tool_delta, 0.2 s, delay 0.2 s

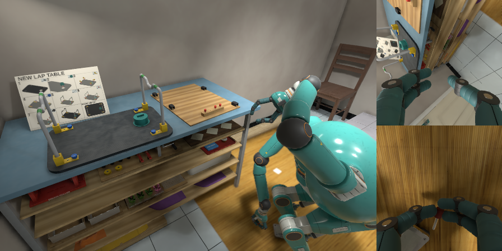R 483 1373 826, -1 100 0, -54 -1 84, 4, tips 0 -12 130, 12 6 130, -12 11 131. L 296 445 771, -75 65 11, 56 71 -42, 27, tips 0 23 145, 12 -21 147, -12 -21 147. Base. Camera 1466, -1 54 84, 100 1 0

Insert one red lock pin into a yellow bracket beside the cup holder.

R500501495500500500496t500503498i500500500m500495498 L500500500i500500500m500500500 B500500500
